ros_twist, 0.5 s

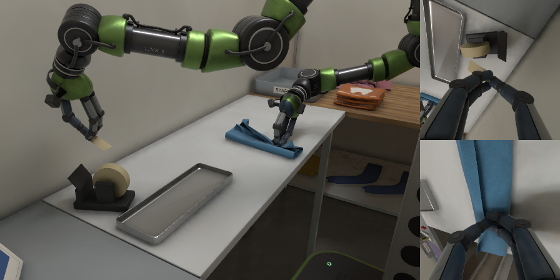R 315 94 28, 3 53 -85, -5 -85 -53, 0, tips 0 -3 145, 12 2 145, -12 1 146. L 529 616 170, -2 -22 -97, 92 37 -11, 0, tips 0 6 146, 12 -3 147, -12 -3 148. Base. Camera -139 1041 470, 56 -73 -39, -79 -61 1

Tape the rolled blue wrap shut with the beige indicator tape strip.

right_twist: {linear: {x: 0.000, y: 0.000, z: 0.000}, angular: {x: 0.00, y: 0.00, z: 0.00}}
right_gripper: {position: 0.000}
right_thumb: {thumb_x: 0.000, thumb_y: 0.000, thumb_z: 0.000}
right_index: {index_x: 0.000, index_y: 0.000, index_z: 0.000}
right_middle: {middle_x: 0.000, middle_y: 0.000, middle_z: 0.000}
left_twist: {linear: {x: -0.041, y: -0.184, z: -0.003}, angular: {x: 0.31, y: 0.12, z: -1.65}}
left_gripper: {position: 0.000}
left_thumb: {thumb_x: 0.000, thumb_y: 0.000, thumb_z: 0.000}
left_index: {index_x: 0.000, index_y: 0.000, index_z: 0.000}
left_middle: {middle_x: 0.000, middle_y: 0.000, middle_z: 0.000}
cmd_vel: {linear: {x: 0.000, y: 0.000}, angular: {z: 0.000}}
